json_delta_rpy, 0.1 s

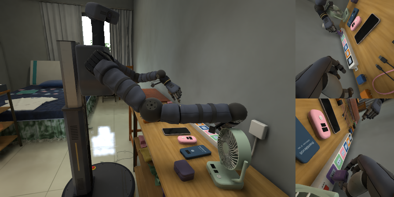R 658 -414 80, 53 3 -85, -2 100 2, 12, tips 15 32 123, 14 74 124, 7 45 62, -10 43 56, -22 42 51. L 574 17 138, 49 10 -86, -21 98 0, 27, tips 15 -17 125, 15 -76 125, 7 -43 74, -10 -40 66, -22 -39 59. Base. Camera 139 -950 442, 21 94 -28, 98 -21 3

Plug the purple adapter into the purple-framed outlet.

{"right": {"position": {"x": 0.0, "y": 0.7, "z": 0.0}, "grip": 0.00}, "left": {"grip": 0.28}}
